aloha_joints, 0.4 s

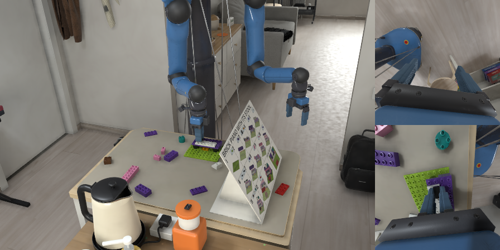R joints 13 -22 126 0 -105 -51, 292 -262 66, -1 1 -100, -62 78 1, 15. L joints 0 -2 109 0 -107 -93, 420 213 71, 0 0 -100, 100 -6 0, 94. Torso joints 735. Base. Camera 1527 -988 938, -77 41 -49, 50 86 -6
[-0.009, -0.032, 1.908, -0.003, -1.872, -1.618, 1.00, 0.221, -0.376, 2.194, 0.006, -1.826, -0.889, 0.16, 0.735, 0.000, 0.000, 0.000]

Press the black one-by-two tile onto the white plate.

[-0.009, -0.032, 1.907, -0.003, -1.872, -1.618, 1.00, 0.220, -0.378, 2.188, 0.003, -1.814, -0.889, 0.32, 0.734, 0.000, 0.000, 0.000]
